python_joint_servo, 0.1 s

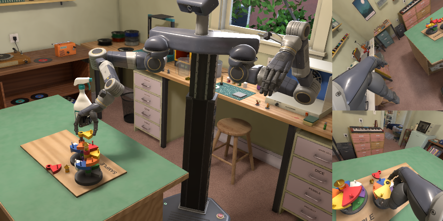R joints 81 86 -103 116 35 -77 132, 468 -405 157, 44 10 -89, 22 -97 0, 40, tips 14 9 124, 15 83 125, 7 45 63, -10 43 56, -22 42 51. L joints 72 88 -25 99 -83 115 -172, 372 339 437, 2 -5 -100, -92 38 -4, 96, tips 15 12 123, 21 -106 124, 4 -106 125, -13 -107 122, -28 -104 102. Torso joints 649. Base. Camera 1634 304 885, -87 -25 -42, -29 96 3
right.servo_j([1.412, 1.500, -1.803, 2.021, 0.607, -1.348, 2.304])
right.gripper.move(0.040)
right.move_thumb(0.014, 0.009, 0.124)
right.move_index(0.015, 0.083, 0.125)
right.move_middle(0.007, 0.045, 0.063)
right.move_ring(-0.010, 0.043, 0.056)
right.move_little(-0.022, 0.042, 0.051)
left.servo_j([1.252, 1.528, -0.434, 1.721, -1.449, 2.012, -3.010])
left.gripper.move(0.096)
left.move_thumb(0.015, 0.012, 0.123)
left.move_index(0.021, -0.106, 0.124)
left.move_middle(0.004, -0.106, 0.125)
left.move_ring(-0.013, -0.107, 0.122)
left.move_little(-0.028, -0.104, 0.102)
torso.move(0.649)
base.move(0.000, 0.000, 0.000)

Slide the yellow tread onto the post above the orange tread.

right.servo_j([1.406, 1.481, -1.847, 2.010, 0.566, -1.328, 2.331])
right.gripper.move(0.025)
right.move_thumb(0.015, 0.021, 0.123)
right.move_index(0.016, 0.072, 0.125)
right.move_ring(-0.011, 0.043, 0.056)
left.servo_j([1.250, 1.536, -0.432, 1.714, -1.447, 2.014, -3.009])
torso.move(0.646)
